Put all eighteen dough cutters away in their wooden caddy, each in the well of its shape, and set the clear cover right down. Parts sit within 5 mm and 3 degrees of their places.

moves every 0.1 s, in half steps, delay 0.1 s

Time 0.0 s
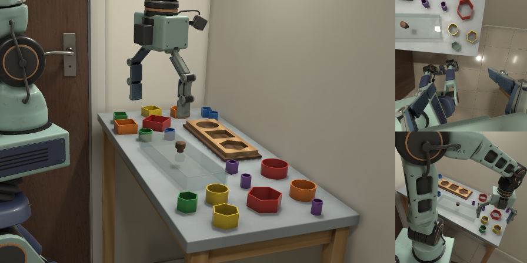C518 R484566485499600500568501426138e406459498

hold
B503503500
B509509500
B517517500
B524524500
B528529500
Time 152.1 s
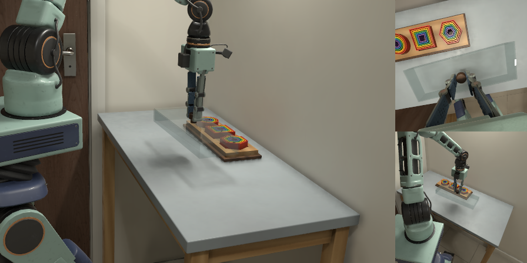C518 R504594583499600499543500410027e430474579

R554496594502504498500e525546548
R554494594502506498500
R552494591
R547494584502504498500
R541498571
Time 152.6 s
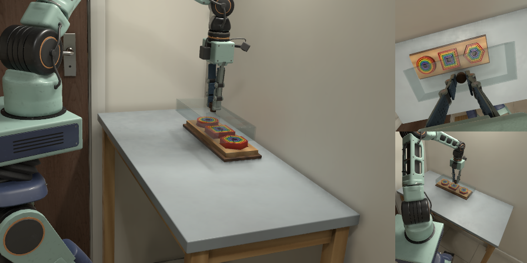C518 R518592609499600499539500408027e438488592

R530510553502502498500
R519520531
R510520516
R503514505
R500508500
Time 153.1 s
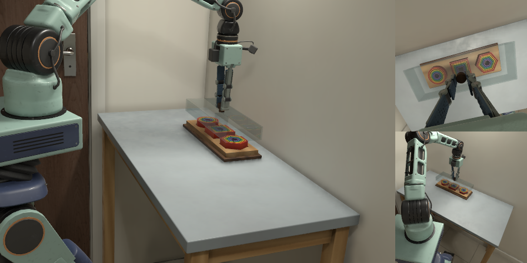C518 R524596619500600500538500407027e445497597

R500504500
hold
hold
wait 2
R500502498
R498508498e497506506
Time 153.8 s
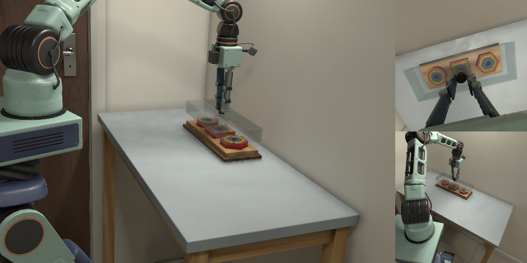C518 R524597619500600500538500408027e445497597

R498518500
R498524502
R500528500
R500530498
R500526498
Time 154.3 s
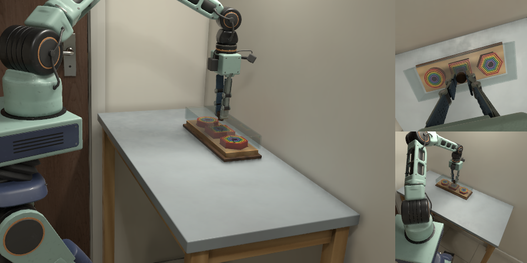C518 R524604619500600500538500408027e445500599

R498518500
R500508502
R500504502500500500511
R500502500
hold
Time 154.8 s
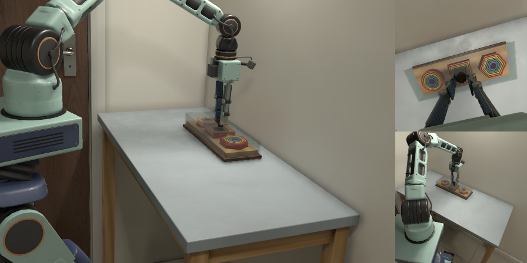C518 R524607619500600500538500407034e446502599

hold
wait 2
R500484500
R500466500500500500532
R496448499
R492436497e479472491
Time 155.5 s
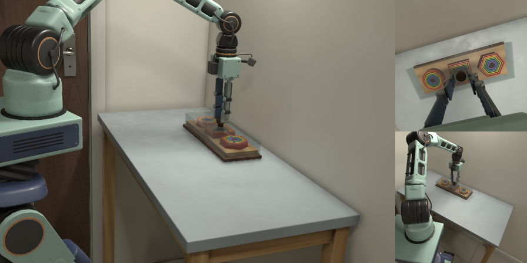C518 R524604619500600500538500407039e446500599

R485426494
R477420490
R475426490
R479442493
R485458494
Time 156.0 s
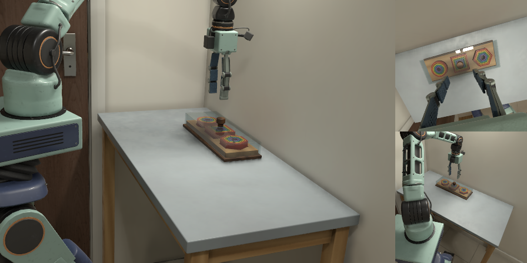C518 R520584617501600501538500407070e438489594

R490472496
R496486497
hold
hold
hold
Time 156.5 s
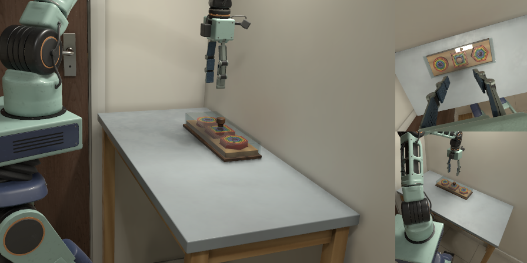C518 R517577616500600500538500407070e436486591

hold
hold
hold
hold
hold
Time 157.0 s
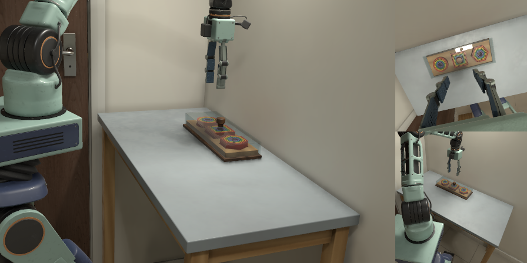C518 R517578616500600500538500407070e436486591

hold
hold
hold
hold
hold
